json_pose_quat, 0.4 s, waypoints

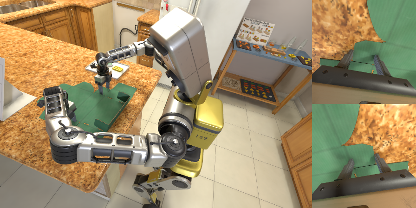R 528 -175 14, 1 4 -100, -6 -100 -4, 62. L 546 138 14, 0 -4 -100, -6 -100 4, 62. Base. Camera 77 496 677, 11 -71 -69, -95 -28 13
{"right": {"position": [0.528, -0.175, 0.014], "rotation": [0.020, -0.999, 0.028, -0.003], "gripper": 0.062}, "left": {"position": [0.546, 0.138, 0.014], "rotation": [0.021, 0.999, -0.029, 0.003], "gripper": 0.062}, "base": [0.000, 0.000, 0.000]}

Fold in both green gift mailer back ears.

{"right": {"position": [0.528, -0.165, 0.027], "rotation": [0.035, -0.999, 0.027, -0.002], "gripper": 0.059}, "left": {"position": [0.545, 0.128, 0.027], "rotation": [0.035, 0.999, -0.032, 0.001], "gripper": 0.060}}
